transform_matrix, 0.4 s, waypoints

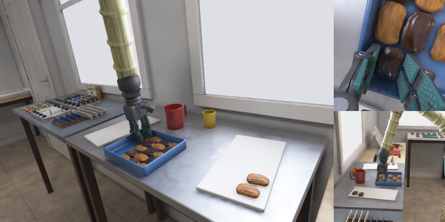R 678 -55 27, 9 1 -100, -100 -1 -9, 40. Base. Camera 193 -710 391, 67 68 -32, 68 -73 -12
matrix: 0.011 -0.996 0.092 0.678 -1.000 -0.010 0.009 -0.055 -0.008 -0.092 -0.996 0.027; gripper: 0.040
base: 0.000 0.000 0.000

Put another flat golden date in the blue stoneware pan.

matrix: 0.003 -0.996 0.090 0.677 -1.000 -0.002 0.007 -0.083 -0.007 -0.090 -0.996 0.077; gripper: 0.051
base: 0.001 0.000 0.000
